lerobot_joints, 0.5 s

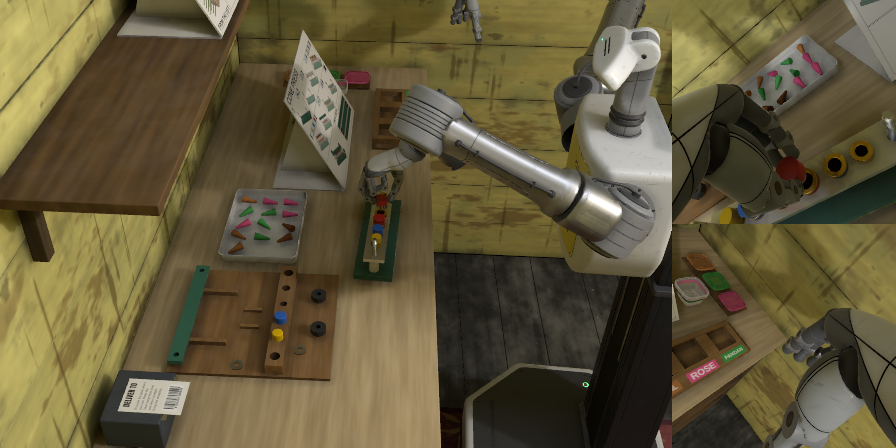R joints 72 134 -57 111 -93 86 -115, 347 -610 331, 0 0 -100, 42 -91 0, 104, tips 9 -10 133, 25 112 135, 7 113 135, -11 113 131. L joints 117 23 -107 121 65 -70 132, 528 -117 116, 0 0 -100, -100 -4 0, 20, tips 15 -31 134, 26 -66 136, 7 -68 135, -11 -47 60. Torso joints 640. Base. Camera 447 1370 1189, 10 -78 -61, -99 -12 0
{"right_j1.pos": 71.6, "right_j2.pos": 133.7, "right_j3.pos": -57.3, "right_j4.pos": 111.4, "right_j5.pos": -92.7, "right_j6.pos": 85.9, "right_j7.pos": -115.0, "right_grip.pos": 100, "right_thumb_x.pos": 8.8, "right_thumb_y.pos": -9.9, "right_thumb_z.pos": 133.1, "right_index_x.pos": 24.9, "right_index_y.pos": 112.2, "right_index_z.pos": 134.9, "right_middle_x.pos": 6.5, "right_middle_y.pos": 112.7, "right_middle_z.pos": 135.3, "right_ring_x.pos": -11.4, "right_ring_y.pos": 113.1, "right_ring_z.pos": 131.3, "left_j1.pos": 117.1, "left_j2.pos": 22.8, "left_j3.pos": -106.8, "left_j4.pos": 120.5, "left_j5.pos": 65.2, "left_j6.pos": -69.8, "left_j7.pos": 132.2, "left_grip.pos": 19, "left_thumb_x.pos": 15.3, "left_thumb_y.pos": -30.6, "left_thumb_z.pos": 134.2, "left_index_x.pos": 26.3, "left_index_y.pos": -66.0, "left_index_z.pos": 135.6, "left_middle_x.pos": 6.6, "left_middle_y.pos": -67.6, "left_middle_z.pos": 135.0, "left_ring_x.pos": -10.7, "left_ring_y.pos": -46.7, "left_ring_z.pos": 60.4, "t1.pos": 639.9, "forward.pos": 0.0, "left.pos": 0.0, "turn_left.pos": 0.0}

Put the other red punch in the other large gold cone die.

{"right_j1.pos": 71.6, "right_j2.pos": 133.7, "right_j3.pos": -57.3, "right_j4.pos": 111.4, "right_j5.pos": -92.7, "right_j6.pos": 85.9, "right_j7.pos": -115.0, "right_grip.pos": 100, "right_thumb_x.pos": 8.8, "right_thumb_y.pos": -9.9, "right_thumb_z.pos": 133.1, "right_index_x.pos": 24.9, "right_index_y.pos": 112.2, "right_index_z.pos": 134.9, "right_middle_x.pos": 6.5, "right_middle_y.pos": 112.7, "right_middle_z.pos": 135.4, "right_ring_x.pos": -11.4, "right_ring_y.pos": 113.0, "right_ring_z.pos": 131.4, "left_j1.pos": 115.2, "left_j2.pos": 22.1, "left_j3.pos": -107.9, "left_j4.pos": 120.3, "left_j5.pos": 62.6, "left_j6.pos": -69.8, "left_j7.pos": 133.7, "left_grip.pos": 5, "left_thumb_x.pos": 14.3, "left_thumb_y.pos": -45.7, "left_thumb_z.pos": 130.2, "left_index_x.pos": 24.4, "left_index_y.pos": -57.9, "left_index_z.pos": 132.9, "left_middle_x.pos": 6.4, "left_middle_y.pos": -62.5, "left_middle_z.pos": 132.9, "left_ring_x.pos": -10.7, "left_ring_y.pos": -46.0, "left_ring_z.pos": 60.8, "t1.pos": 639.9, "forward.pos": 0.1, "left.pos": -0.1, "turn_left.pos": 0.0}
